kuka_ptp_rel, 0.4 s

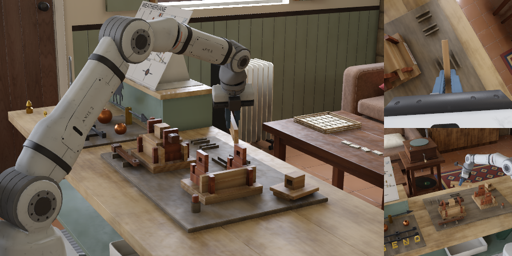R joints -18 38 71 18 55 -56, 709 270 141, 19 33 -93, 91 -41 5, 11. Torso joints 330. Camera -200 -1223 646, 44 85 -29, 89 -46 0

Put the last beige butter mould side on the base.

PTP_REL {A1 -0.58, A2 -14.11, A3 20.74, A4 -7.54, A5 -16.72, A6 27.79}
GRIP(0.3)
